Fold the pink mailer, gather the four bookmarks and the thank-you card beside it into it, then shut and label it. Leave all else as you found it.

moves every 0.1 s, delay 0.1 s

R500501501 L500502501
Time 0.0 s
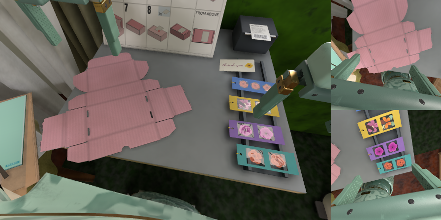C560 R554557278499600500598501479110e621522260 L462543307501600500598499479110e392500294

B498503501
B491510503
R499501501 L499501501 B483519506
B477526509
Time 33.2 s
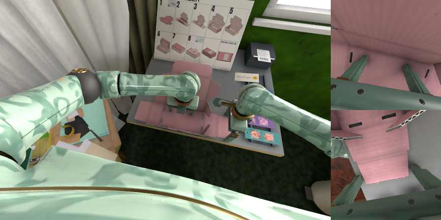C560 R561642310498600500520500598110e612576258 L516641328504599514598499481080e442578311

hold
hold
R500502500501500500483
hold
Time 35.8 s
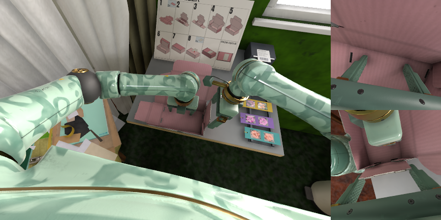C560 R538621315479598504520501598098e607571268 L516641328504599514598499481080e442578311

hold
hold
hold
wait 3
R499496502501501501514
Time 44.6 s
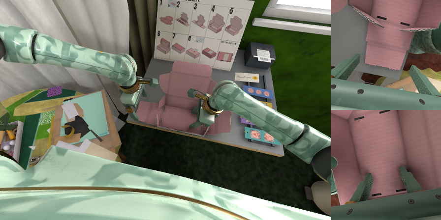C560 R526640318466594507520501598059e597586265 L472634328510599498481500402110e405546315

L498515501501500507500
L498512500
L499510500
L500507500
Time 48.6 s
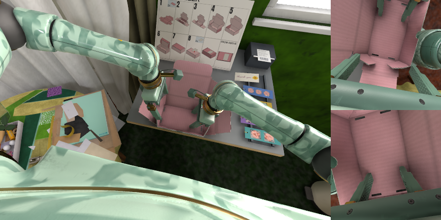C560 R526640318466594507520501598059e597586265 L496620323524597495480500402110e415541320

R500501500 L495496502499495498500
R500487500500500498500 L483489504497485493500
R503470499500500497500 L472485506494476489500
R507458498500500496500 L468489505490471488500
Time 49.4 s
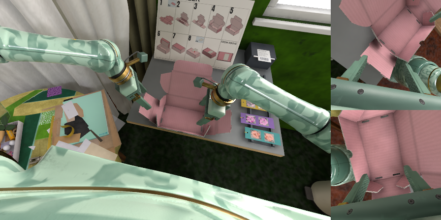C561 R535623316474596506521499598100e607575266 L478615327549587498539476411070e386542301

R514510496 L474508504484468491462e477500476
R506512498 L475514505483468491500
R502510499 L478522504482469491500
R500507500 L482529503481470491500
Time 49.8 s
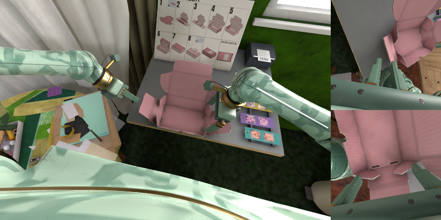C561 R540627315475597505521500598110e608576263 L467620329561579504569450448020e378544292

R498506500 L492533501483474492500
R495506501 L510531497489483494500
R492507502 L519523496494492496500
R490507502 L513511498
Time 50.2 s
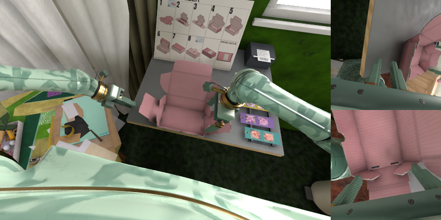C560 R539628315475597505520500598110e607577265 L467633329568573508573434484020e381551294

R490508501501500500490 L507500499
R493509500 L512494497
R497509499500501500484 L518490497500500500510e508491512
L518488497
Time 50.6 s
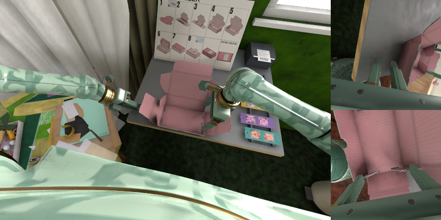C560 R536628316475597506520499598086e605577266 L472633328568573508573433486020e383550297

R500509498499500500482 L517486497500500500510
R500510498 L518487497
R501509499498500499484 L522490496500500499510
R501509499 L527494496500500497500
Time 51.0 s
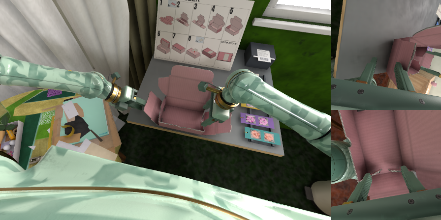C560 R536629316475596507520499598051e605578266 L480628327569572508573433486050e387548302

R501508500498501500491 L523497496
R501509500 L512498498
L503499499500500499500
R500508499499500499500
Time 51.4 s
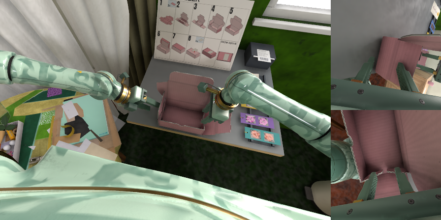C560 R536629316474596506521499598040e605578265 L487626325570571508571431486050e389550303

hold
hold
L510500499499500499500
L518501497499500498500
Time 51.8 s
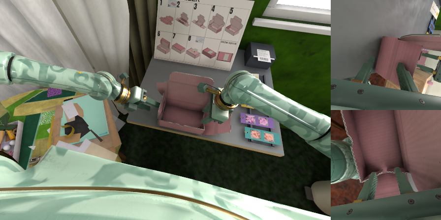C560 R536629316475597507521498598040e605578265 L487626325571570508570430486050e390550304

L520504497
L518507497
L516509498
L513510498
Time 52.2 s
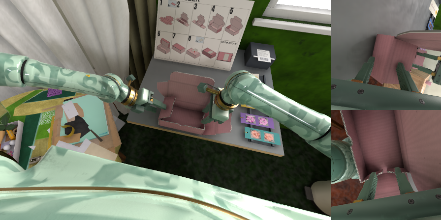C560 R536630316475597507521498598040e605578265 L495628324572569507569429486050e395556306

L506509499501500501500
L500507500501499503488
L498506501501500505500
L498506501501500507486
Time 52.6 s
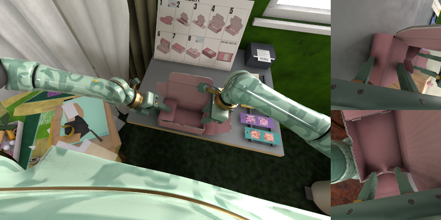C560 R536629316475597507521498598040e605578265 L497632323570571508571431486038e396559306

L500507501502500511500
L501507501503500516495
L501508501504500520500
L503508501505500522500
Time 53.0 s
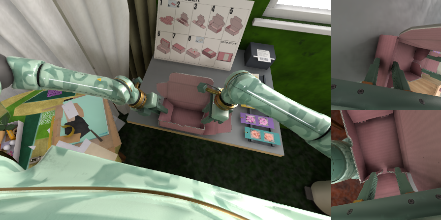C560 R536630316475597507521498598040e605578266 L497634323556582510583446484027e402559310

L503509500505500524500e541495521
Re497506498 L504509500505500524504e547493521
L504509501506500523500
L503508501505500520500
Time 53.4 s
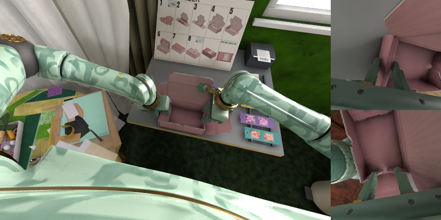C560 R536629316475597507521498598040e604579265 L497637323524596517596479481031e420557318

L499504501503500515500
L497502502502501510490
L496500502501501505493
L496498501500500501492
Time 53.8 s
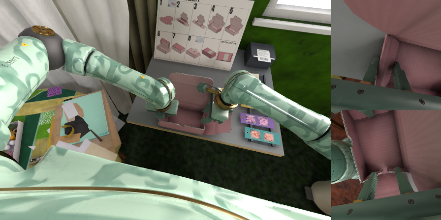C560 R536629316475597507521498598040e604579265 L497638323505598521598499480025e429555321

L495498501
L495498502500500501488
hold
L499500501500500501494
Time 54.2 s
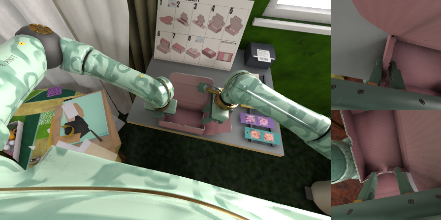C560 R536629316475597507521498598040e605579265 L495637324505598520598499480013e427554320

L499502501
L500504500
L500507500
L500510500
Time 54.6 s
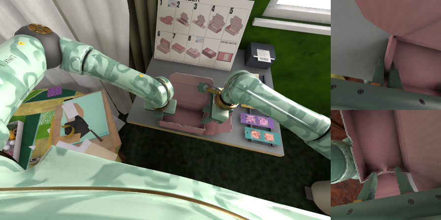C560 R536630316475597507521498598040e604579265 L495638324505598521598499480009e427555321

L500512500500500501496
L499513500500499501508
L499514500
hold
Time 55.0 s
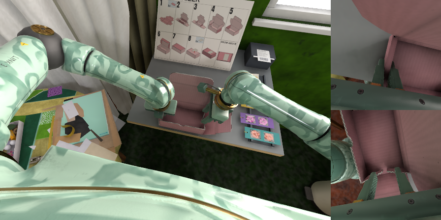C560 R536630316475597507521498598040e604579265 L495639324504598521598500480010e428556320

hold
hold
hold
hold
L500502500499500500515
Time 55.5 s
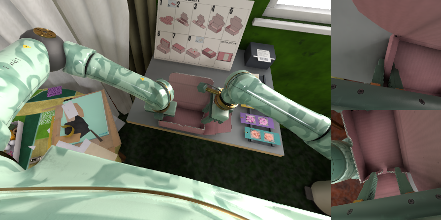C560 R536629316475597507521498598040e604579265 L495640324504598521598500481009e428556320

L500497500500500500512
L500482501
L500469501
L500466501
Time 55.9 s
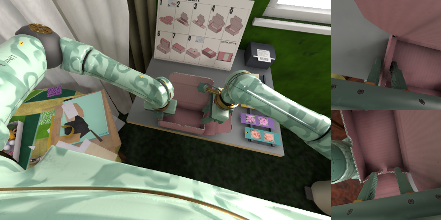C560 R536629316475597507521498598040e604579265 L495633324504598521598500480021e426552321

L500470501
L494482502
L489495503
L492505502
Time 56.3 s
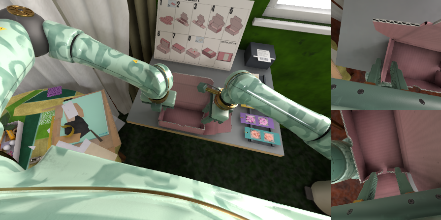C560 R536629316475597507521498598040e604579265 L492625324504598521598500481021e423546321

L497510501
L499511500
L500509500
L499508500
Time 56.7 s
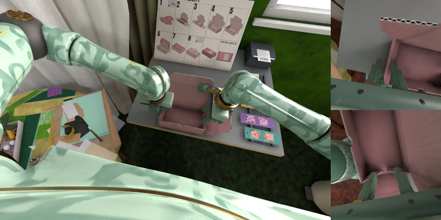C560 R536630316475597507521498598040e604579265 L492628324505598522598500480021e422548321

L499508500
hold
hold
R502504499498500500520 L499500500499500501504
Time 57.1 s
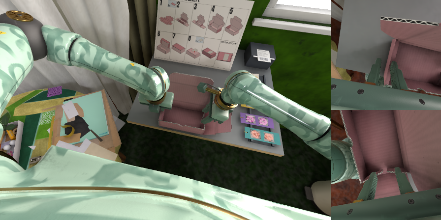C560 R536630316475597507521498598040e604579265 L492628325505598521598499480021e422548321

R504501498498499500526 L501493500
R507497498 L508492499
R507494498 L512498498
R506486498 L508509499
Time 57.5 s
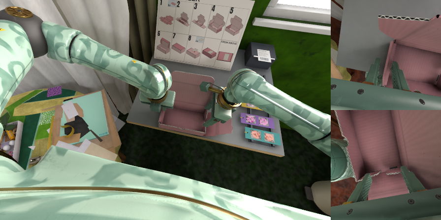C561 R538627315475597505520500598066e606577264 L494626324504598521598500481025e424547321

R507479498500502501500 L502518498e507509499
R512475496500511506500 L499522499
R520474495499520510500 L500521499
R526481493496527513500 L501514499
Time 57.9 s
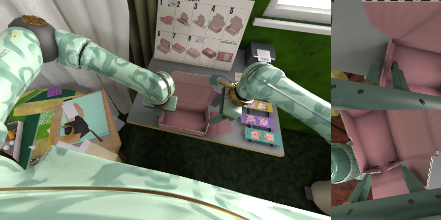C561 R544617314469595509535502594066e614572259 L495635323504598521598500480025e427552321

R527490493494531515460 L500507499
R526498493492532516460 L499503500
R526503493490532516463 L499501500500500500475
R527505493490532515500
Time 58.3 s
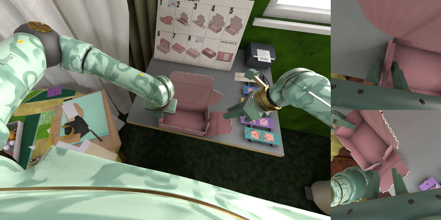C561 R555615311454587517571525565020e624569244 L495637324504598521598500480013e427554320

R527507494490532515500
R524512494489532515500
R522518494489531516500
R519526495488530516500
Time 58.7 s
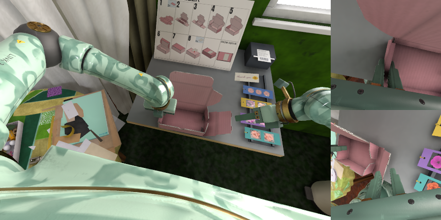C561 R566620309445579527584551520020e629566230 L495637324505598521598499480009e427554320

R514533496487528515500
R497533500490520512500
R482527503495511508500
R483515503498505504500
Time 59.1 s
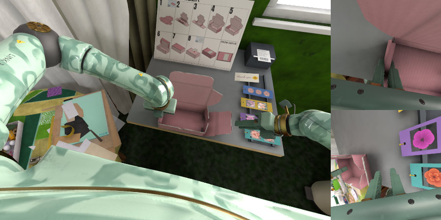C561 R566634309440573533573566486020e626572228 L495637324505598521598499480009e427554320

hold
hold
R500500499
hold
hold
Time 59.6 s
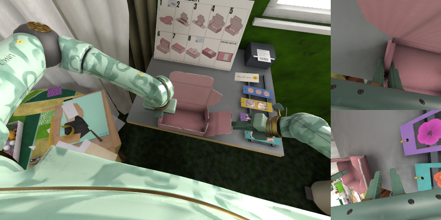C561 R564635310440573533573567485020e626573228 L495637324505598521598499480009e427554320

R491496502
R483491503500499500510
R482488503
R484486504501500500510
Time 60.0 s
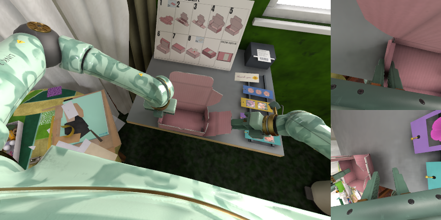C561 R559632310440573532573567485030e625574230 L495637324505598521598499480009e427554320

R482487504
R479488504500500500510
R475492505500500502500
R473496506501500504500
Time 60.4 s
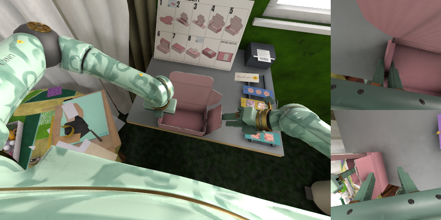C561 R550627312439572533572568485050e623576234 L495637324505598521598499480009e427554320

R474498505501500504500
R478500505
R481503504501500501500
R482506504
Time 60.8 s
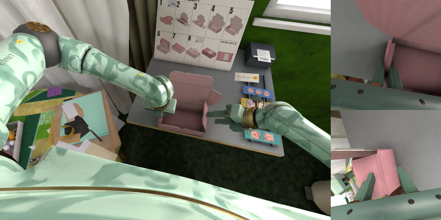C561 R541627314437570534570570486049e618581238 L495637324505598520598499480009e426554320

R483509503
R487510502
R494509500499500499500
R500507499499500498488
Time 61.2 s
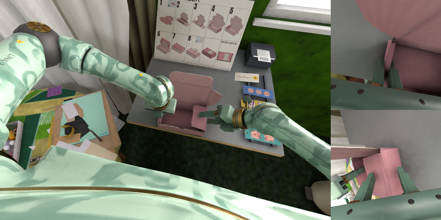C561 R536631315437570534570570486050e615584240 L495637324504598521598500480009e427554320

R502506499499500496500
R502506499499500493481
R501507499497499488500
R500507500496499484495
